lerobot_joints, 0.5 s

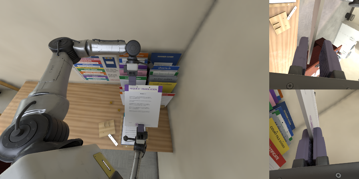R joints -22 -8 -27 89 -26 62 -78, 286 58 321, 56 45 70, -54 -44 72, 4. L joints 82 58 -85 108 130 -91 -1, 403 234 521, -54 -44 -71, -55 -45 70, 22. Torso joints 598. Base. Head 42 62. Camera 208 43 948, 35 31 -88, 67 -74 0
{"right_j1.pos": -22.2, "right_j2.pos": -7.8, "right_j3.pos": -26.6, "right_j4.pos": 89.3, "right_j5.pos": -26.3, "right_j6.pos": 62.0, "right_j7.pos": -77.6, "right_grip.pos": 4, "left_j1.pos": 82.4, "left_j2.pos": 58.4, "left_j3.pos": -85.3, "left_j4.pos": 107.8, "left_j5.pos": 130.2, "left_j6.pos": -90.8, "left_j7.pos": -1.5, "left_grip.pos": 23, "t1.pos": 598.1, "forward.pos": 0.0, "left.pos": 0.0, "turn_left.pos": 0.0, "pan.pos": 41.9, "tilt.pos": 62.0}

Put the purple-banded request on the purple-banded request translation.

{"right_j1.pos": -28.7, "right_j2.pos": -2.8, "right_j3.pos": -25.5, "right_j4.pos": 85.2, "right_j5.pos": -26.5, "right_j6.pos": 58.1, "right_j7.pos": -79.8, "right_grip.pos": 0, "left_j1.pos": 85.6, "left_j2.pos": 54.2, "left_j3.pos": -85.1, "left_j4.pos": 96.2, "left_j5.pos": 117.5, "left_j6.pos": -95.8, "left_j7.pos": -7.1, "left_grip.pos": 26, "t1.pos": 600.2, "forward.pos": -0.1, "left.pos": -0.1, "turn_left.pos": 0.0, "pan.pos": 41.9, "tilt.pos": 62.0}
